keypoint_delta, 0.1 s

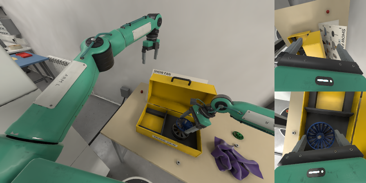R 279 488 292, -46 88 5, 10 0 99, 88. L 87 237 627, 0 100 0, 73 0 69, 110. Base. Camera 630, 0 64 77, 100 0 0

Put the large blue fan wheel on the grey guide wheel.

R500531500501500511499500492 L500500500 B500500500
